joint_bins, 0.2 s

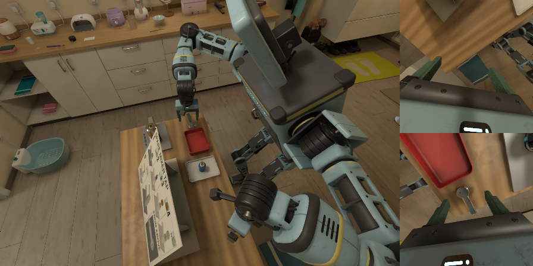R joints 133 47 -115 125 -89 73 -1, 410 -199 86, 0 -1 -100, 97 -23 1, 82. L joints 146 77 -99 123 106 -103 -4, 382 371 239, 0 0 -100, -78 -63 0, 110. Torso joints 397. Base. Camera 515 457 825, -15 -59 -80, -96 28 -3

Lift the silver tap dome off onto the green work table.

140 117 137 101 152 139 171 190 128 128 129 128 128 127 128 255 127 128 128 128
